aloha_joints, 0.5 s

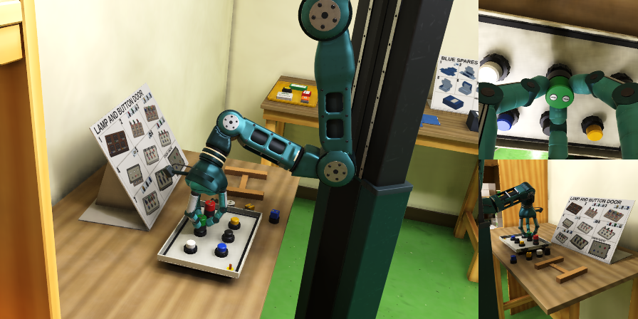R joints 33 -19 129 36 -89 119, 293 -63 70, 3 -2 -100, -84 -54 -1, 20, tips 0 -18 151, 18 10 151, -13 8 151. Torso joints 795. Base. Camera 648 868 696, -39 -82 -42, -92 39 9
[0.583, -0.339, 2.246, 0.629, -1.555, 2.078, 0.13, 0.000, -0.018, 0.151, 0.018, 0.010, 0.151, -0.013, 0.008, 0.151, 0.795, 0.000, 0.000, 0.000]

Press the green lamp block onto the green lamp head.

[0.585, -0.340, 2.267, 0.628, -1.577, 2.090, 0.03, 0.001, 0.006, 0.137, -0.014, -0.010, 0.128, 0.017, -0.006, 0.130, 0.795, 0.000, 0.000, 0.000]
